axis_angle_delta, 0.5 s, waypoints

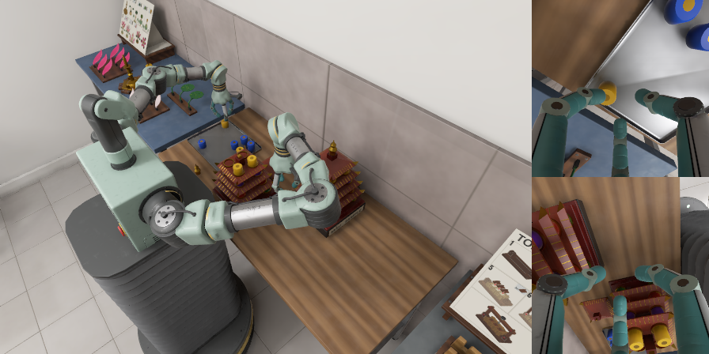R 428 -197 248, 0 -1 -100, -71 70 0, 41, tips 0 -29 146, 25 14 147, -25 14 147. L 589 440 95, -1 -1 -100, -36 -93 1, 41, tips 0 29 146, 25 -15 147, -25 -14 147. Base. Camera -65 -787 1118, 39 56 -73, 78 -63 -6

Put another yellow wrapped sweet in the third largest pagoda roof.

right gripper: 4.1; thumb: 0.0 0.0 0.0; index: 0.0 0.0 0.0; middle: 0.0 0.0 0.0
left position: 1.1 3.1 -2.5; rotation: 0.18 -0.06 0.98 3.2; gripper: 4.2; thumb: 0.0 -0.1 0.0; index: 0.0 0.1 0.0; middle: 0.0 0.1 0.0
base: 0.0 0.0 0.0
